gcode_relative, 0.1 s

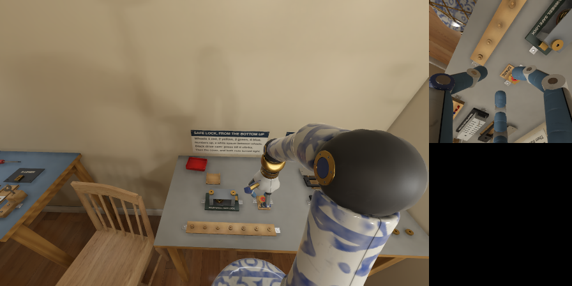R 422 -17 198, 0 1 -100, 100 8 0, 40, tips 0 -29 147, 23 13 147, -23 13 147. Base. Camera 25 154 802, 77 3 -64, 4 -100 0

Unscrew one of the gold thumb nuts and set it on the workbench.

G91 G1 X5.4 Y6.7 Z-4.1 A0.3 B0.1 C-10.4 S23.2
M100 (thumb) 0.0 4.2 0.1
